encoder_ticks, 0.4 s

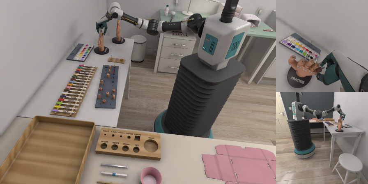R joints 43 60 66 38 -74 18, 488 -720 923, 3 -1 -100, 75 -66 3, 14, tips 15 26 124, 15 67 125, 7 44 67, -10 41 60, -22 40 54. Torso joints 246. Base. Camera 996 559 1516, -44 -60 -66, -85 53 8
2533,2734,2793,2478,1204,2253,14,15,26,124,15,67,125,7,44,67,-10,41,60,-22,40,54,246,0,0,2048

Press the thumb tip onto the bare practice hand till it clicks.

2638,2726,2783,2441,1124,2213,14,15,26,124,15,67,125,6,44,71,-10,41,64,-22,40,57,246,0,0,2048
